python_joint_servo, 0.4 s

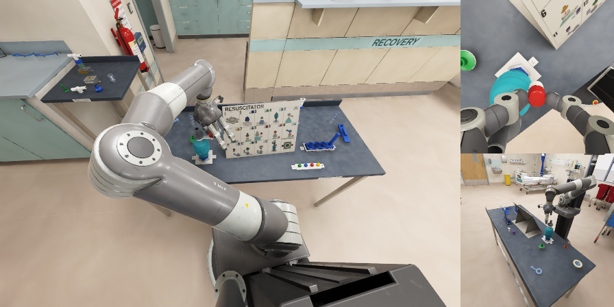R joints -75 49 -86 107 21 93 91, 527 126 217, -4 -2 -100, -81 -59 5, 18, tips 0 -23 175, 30 119 162, 0 19 177, -30 119 162. Torso joints 684. Base. Camera 10 142 781, 55 -12 -82, -21 -98 0
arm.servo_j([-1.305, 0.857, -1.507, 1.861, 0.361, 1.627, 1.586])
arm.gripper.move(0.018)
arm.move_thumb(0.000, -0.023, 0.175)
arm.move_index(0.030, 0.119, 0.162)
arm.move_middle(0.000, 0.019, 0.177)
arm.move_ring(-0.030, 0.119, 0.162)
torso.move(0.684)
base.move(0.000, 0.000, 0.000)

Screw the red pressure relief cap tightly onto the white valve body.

arm.servo_j([-1.274, 1.069, -1.661, 1.857, 0.438, 1.901, 2.186])
arm.gripper.move(0.003)
arm.move_thumb(0.000, -0.010, 0.170)
arm.move_index(0.030, 0.106, 0.170)
arm.move_middle(0.000, 0.000, 0.169)
arm.move_ring(-0.030, 0.106, 0.170)
